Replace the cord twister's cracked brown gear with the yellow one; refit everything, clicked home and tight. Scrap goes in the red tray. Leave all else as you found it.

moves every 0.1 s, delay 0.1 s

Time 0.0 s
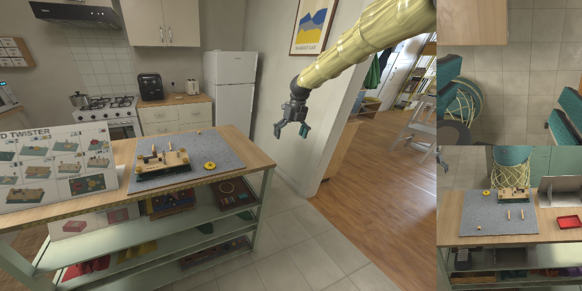C530 R584582420500600501600500503112e577476310 E498530

hold
R500498500
R500494500e500494500
R499489500e500488500
R499484499e500483500
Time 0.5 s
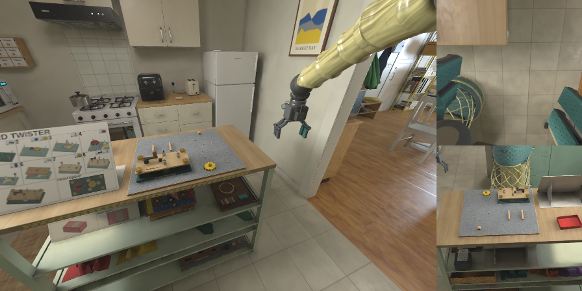C530 R584582420500600501600500503112e577476310 E498530

R499480499e500481500
R500474500e500478498
R500474500e499478498
R499477500e499479500
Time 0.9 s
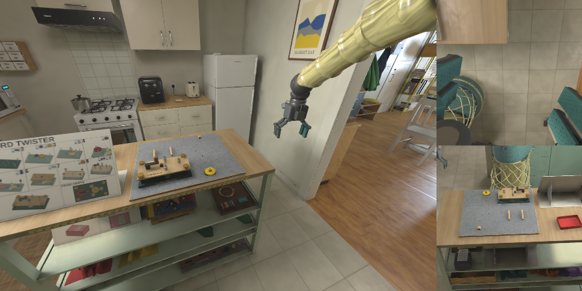C530 R584581420500600501600500503112e577477310 E498530

R499479500e500479500
R500479500e500479500
R500480499e500479500
R500480499e500480500
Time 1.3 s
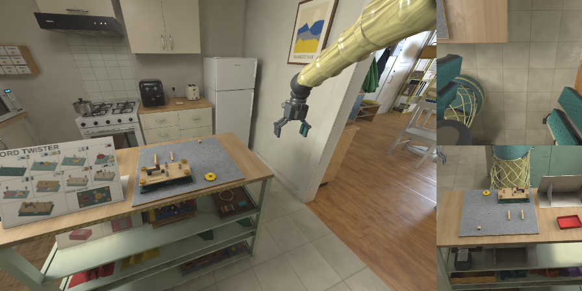C530 R584581420500600501600500503112e576476310 E498530

R499480500e500481500
R499480500e500481500
R500481500e500481500
R500481500e500481500
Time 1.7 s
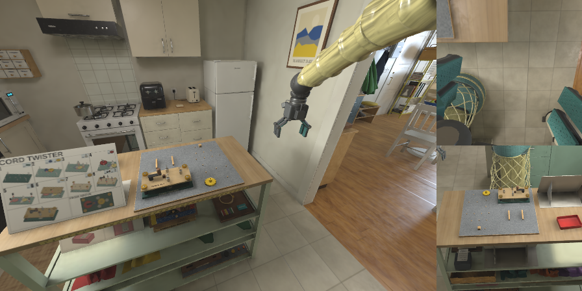C530 R584580420500600501600500503112e576476310 E498530

R499481500e500481500
R499480500e500480500
R500479499e500479500
R500479499e500479500
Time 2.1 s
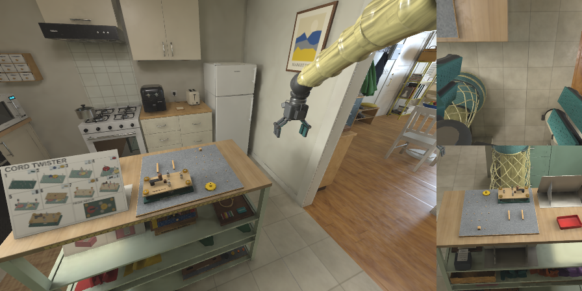C530 R584581420500600501600500503112e576476310 E498530

R499480500e500480500
R499480500e500480500
R500480500e500480500
R500483500e500481501
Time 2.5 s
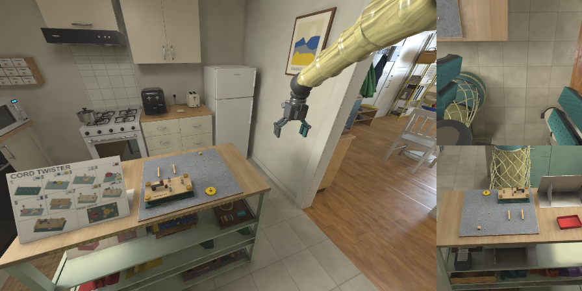C530 R584581420500600501600500503112e576476310 E498530

R500488500e501484502
R499494500e501490501
R499498500
hold
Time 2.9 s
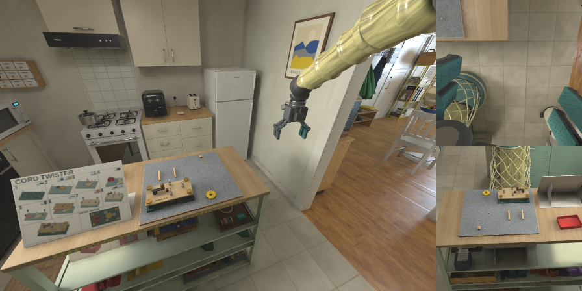C530 R584583420500600501600500503112e577476310 E498530

hold
hold
hold
B500500502
B500500509
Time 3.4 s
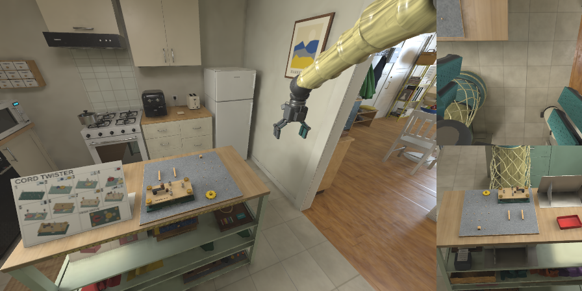C530 R584582420500600501600500503112e577476310 E498530

B500500518
B500500528
B500500537
R497499501 B500500545
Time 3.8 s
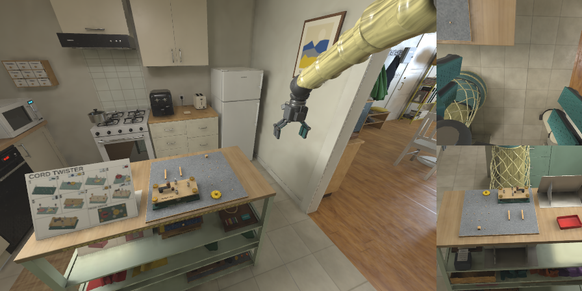C530 R583582420500600501600500503112e577476310 E498530

B500500553
R498500500 B500500561
R498500500 B500500567
B500500571
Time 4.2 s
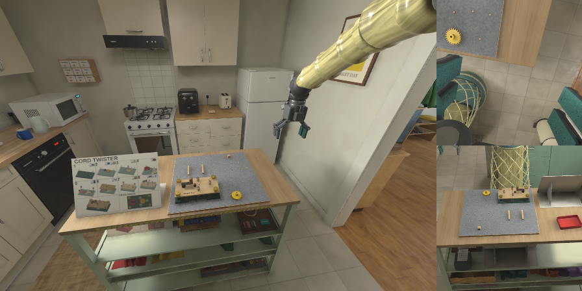C530 R583582420500600501600500503112e576476311 E498530

B500500575
B500500578
R498499500 B500500579
B500500580
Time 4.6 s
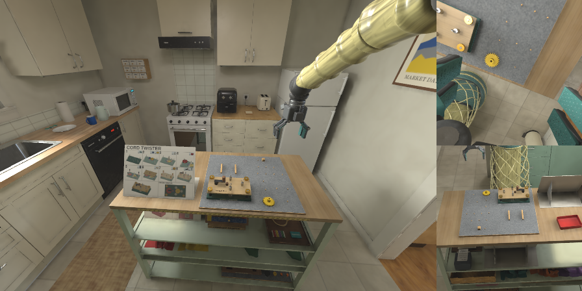C530 R583583420500600501600500503112e576476311 E498530

B500500579
B500500577
B500500574
R500499499 B500500569
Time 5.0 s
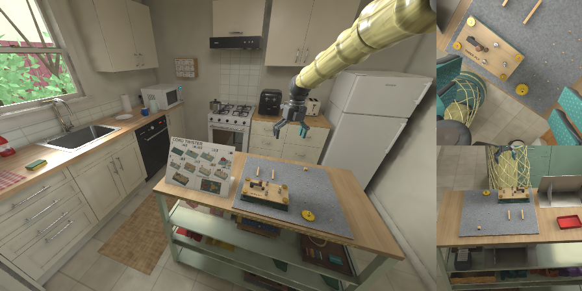C530 R583582421500600501600500503112e576476311 E498530

B500500564
B500500558
B500500551
R501500499 B500500542
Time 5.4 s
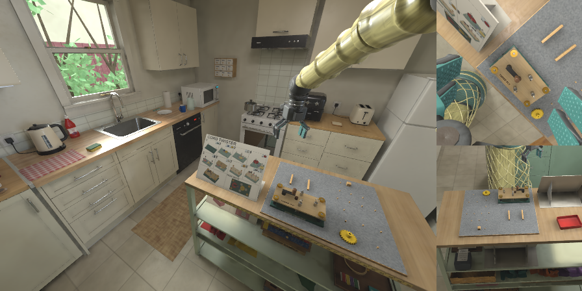C530 R583582420500600501600500503112e576476310 E498530

B500500533
R502499498 B500500524
B500500515
R502499499
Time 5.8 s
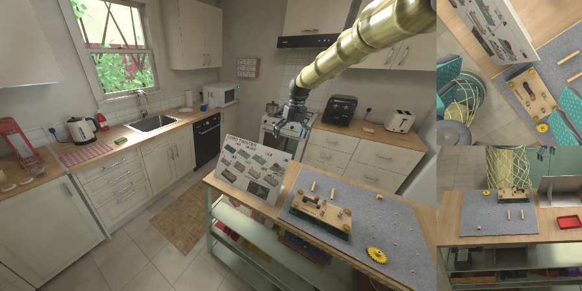C530 R583582420500600501600500503112e576476310 E498530

B505500501
B514500499
B522500499
B530500499
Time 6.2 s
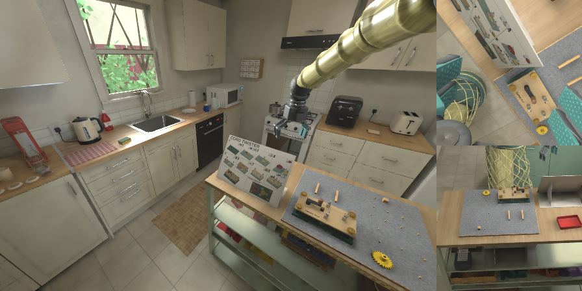C529 R584582420500600501600500503112e577476311 E498530

B539500500
B546500500
B551500499
B555500499
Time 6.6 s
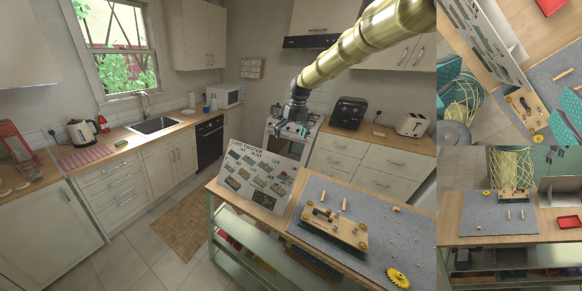C530 R584582420500600501600500503112e577476311 E498530

B559500500
B561500500
B561500500
B560500500
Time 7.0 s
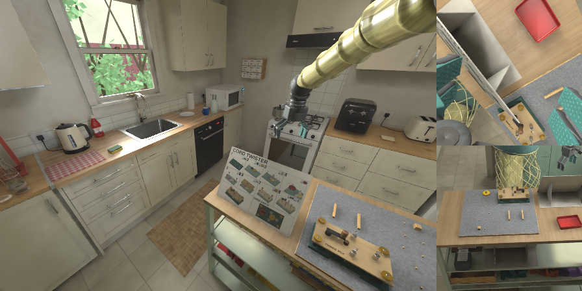C530 R584582420500600501600500503112e577476310 E498530

B558500500
B555500500
B550500500
B544500500
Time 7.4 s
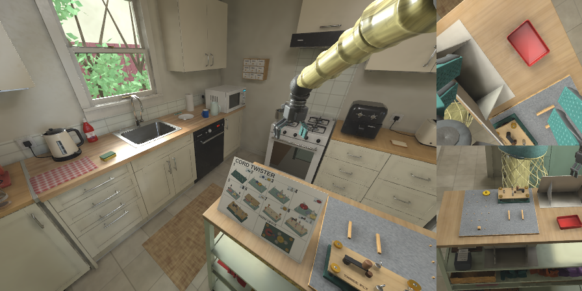C530 R584582420500600501600500503112e577476310 E498530

B536500500
B529500500
B521500500
R499499498 B511500500
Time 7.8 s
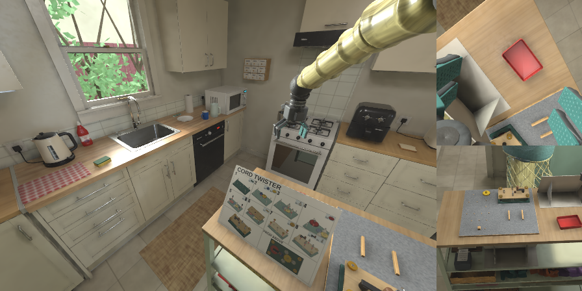C530 R584583420500600501600500503112e577476310 E498530

B503500498
B500500489
B500500476
R502500500 B500500463
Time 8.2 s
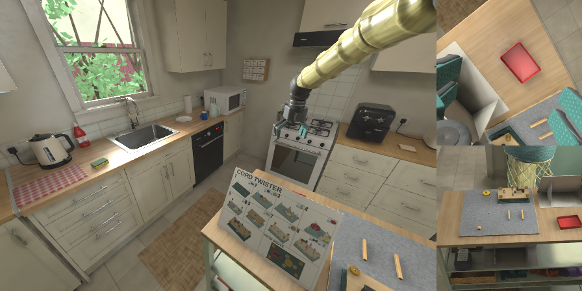C530 R584582420500600501600500503112e577476310 E498530

R503501500 B499500451
B499500441
R501498497 B500500434
B500500429
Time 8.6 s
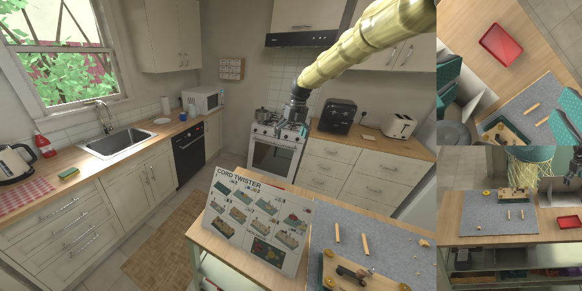C530 R584583420500600501600500503112e577476310 E498530

R500500500 B499500426
B500500426
B500500429
B500500434
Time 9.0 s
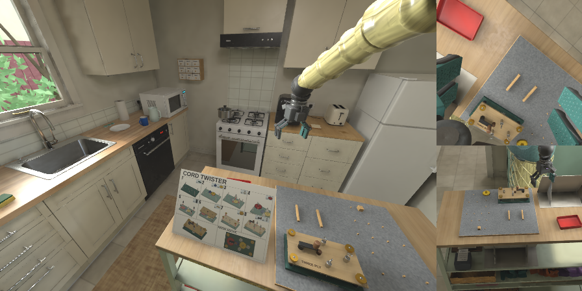C530 R584582420500600501600500503112e577476310 E498530

B500500442
B500500452
R497500501 B500500463
B500500476
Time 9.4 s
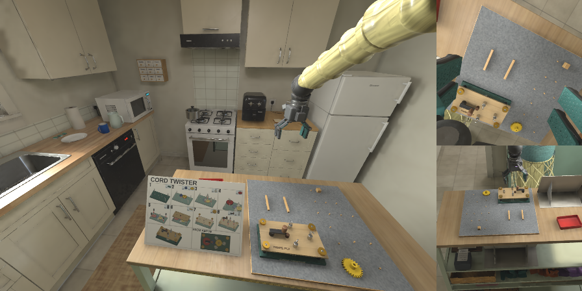C530 R584582420500600501600500503112e577476310 E498530

R497500501 B500500489
R496499501
hold
hold
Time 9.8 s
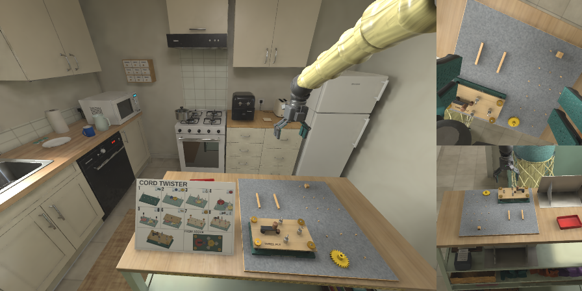C530 R584582420500600501600500503112e577476310 E498530

R501500499
hold
hold
hold
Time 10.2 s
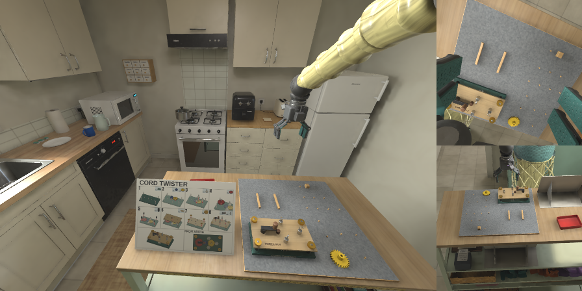C530 R584582420500600501600500503112e577476310 E498530

hold
hold
E499501
E483510
E454527
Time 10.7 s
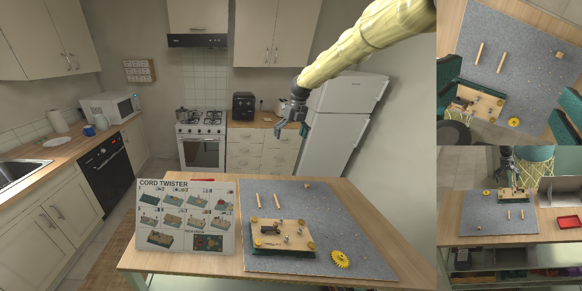C530 R584582420500600501600500503112e577476310 E498530

E422546
E399559
E395562
E411552
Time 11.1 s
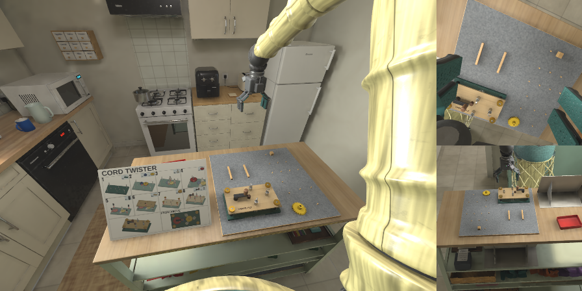C539 R529579438500600501596500530112e552472330 E482539

E444533
hold
hold
hold
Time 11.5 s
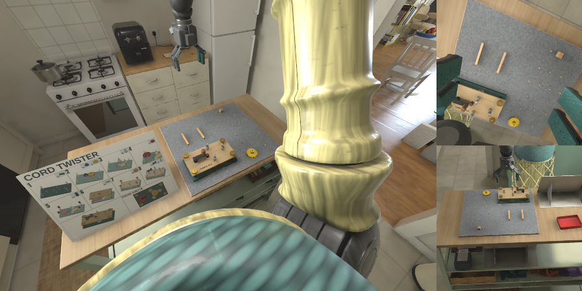C549 R466576440500600501582500557112e520469344 E465549

hold
hold
hold
R501506490500495500460
R502513480499489500460
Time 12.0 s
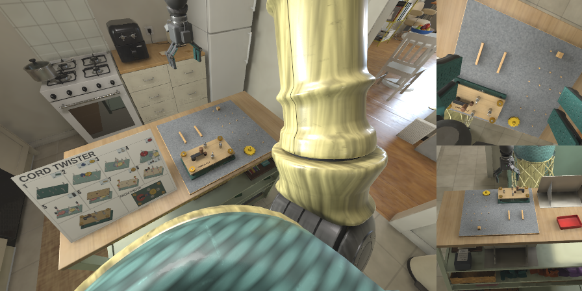C550 R464576439500600501581500558112e519469344 E464550

R504519470499483500460
R505524463500479500460
R505527458500477500460
R504527457500476500500
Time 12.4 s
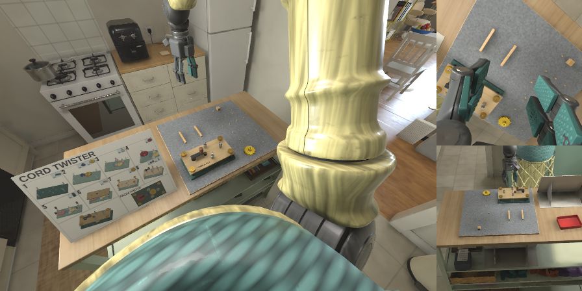C550 R465586425500600500562500578057e525467342 E464550

R504527457499476500500
R505527458499476500500
R505528458500476500500
R505527458500476500500
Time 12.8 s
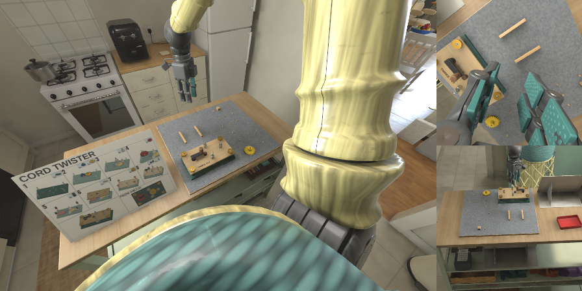C550 R467598406500600500529500596036e531465340 E464550

R505527458499476500500
R505528458499476500500
R505528458499477500500
R505527458499477500500
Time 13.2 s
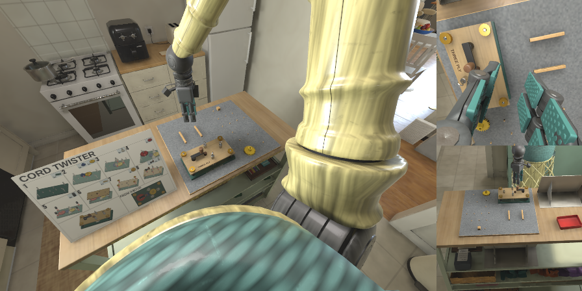C550 R469611388500600500493500600036e535465340 E464550

R505527458500476500500
R505526461500477500500
R503521468499482500500
R502515477499487501500
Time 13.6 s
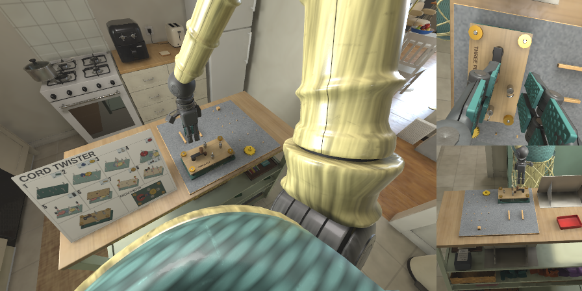C550 R471623371501600500459500591036e532465342 E464550

R502508487499493501500
R501502495500498500500
hold
hold
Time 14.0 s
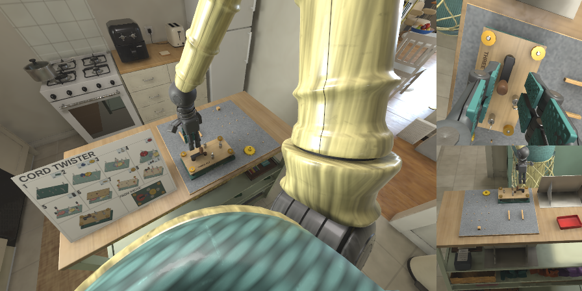C550 R471626366500600500451500587036e530466342 E464550

hold
hold
Re509504507
Re518509514
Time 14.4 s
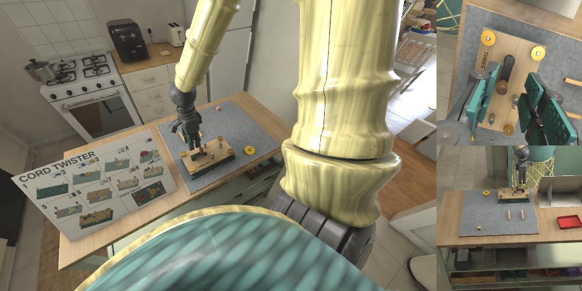C550 R472626366500600500451500587036e530466342 E464550

Re522511517
Re524513519
R500500500e525515520
Re525516520
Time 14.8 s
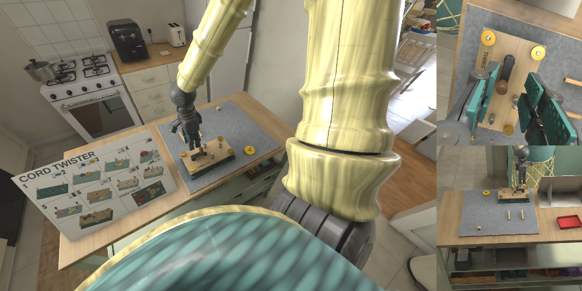C550 R471626366500600500451500587036e540471349 E464550

Re526518520
Re526520520
Re526522520
Re526524521
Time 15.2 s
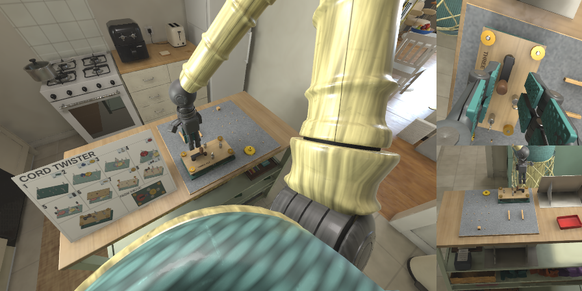C550 R472626366500600500451500587036e551478357 E464550

Re526527521
Re525528520
R500501500e524530520
Re523531519
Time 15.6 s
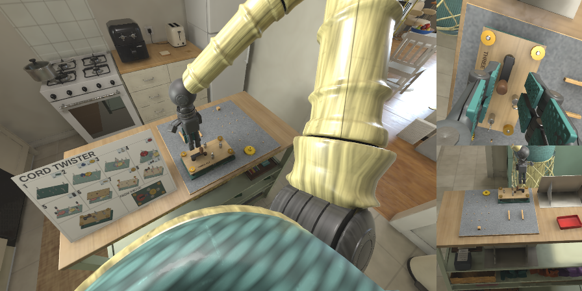C550 R471626366500600500451500587036e563490366 E464550

Re522532518
Re521532517
Re519533516
Re518534515
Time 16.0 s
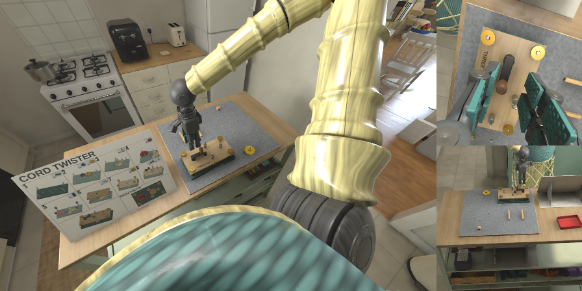C550 R471626366500600500451500587036e573503374 E464550

Re516534514
Re515533513
Re513533512
Re512533511
